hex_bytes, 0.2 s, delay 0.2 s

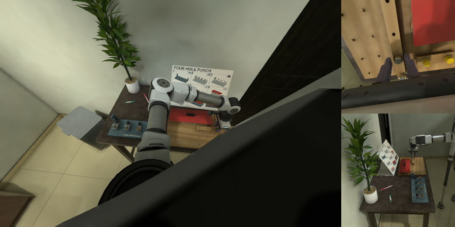R 303 649 370, 0 100 0, 4 0 100, 31. Camera 705, 0 80 60, 100 0 0

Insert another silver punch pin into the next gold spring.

800800800800800800EBC
